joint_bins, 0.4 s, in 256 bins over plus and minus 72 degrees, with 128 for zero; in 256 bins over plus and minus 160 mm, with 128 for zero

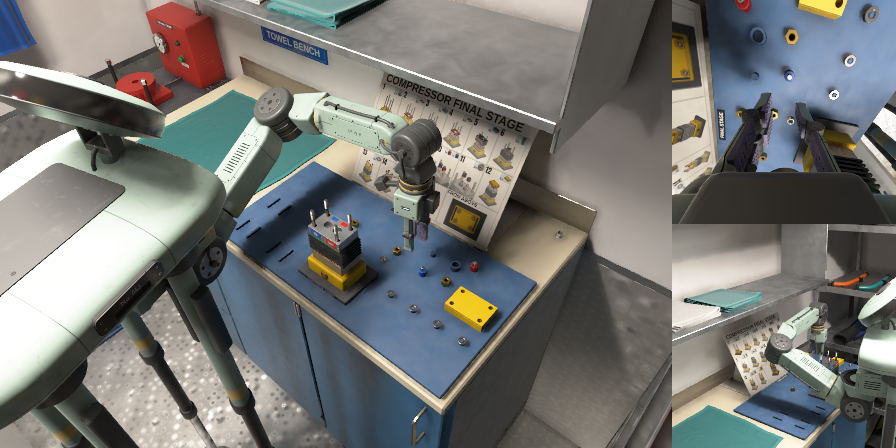R joints 1 114 77 100 -116 -98 -14, 483 -390 109, 0 0 -100, -100 4 0, 30. Torso joints 617. Base. Camera -229 -675 912, 59 40 -70, 48 -87 -9

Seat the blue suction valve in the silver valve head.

135 127 132 124 130 130 122 63 128 128 128 128
